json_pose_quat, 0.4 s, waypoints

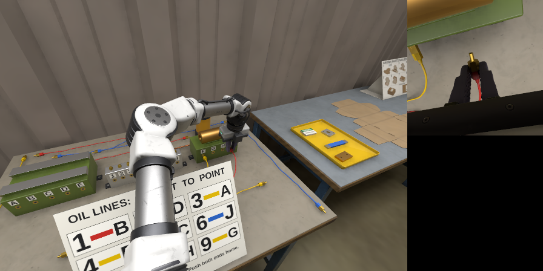R 765 -366 100, 11 0 -99, -2 -100 0, 15. Base. Camera 250 -32 631, 74 -30 -61, -37 -93 0
{"arm": {"position": [0.765, -0.366, 0.100], "rotation": [0.001, 0.998, -0.009, 0.054], "gripper": 0.015}, "base": [0.000, 0.000, 0.000]}

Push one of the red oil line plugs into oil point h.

{"arm": {"position": [0.786, -0.359, 0.054], "rotation": [0.002, 0.998, -0.007, 0.055], "gripper": 0.000}}
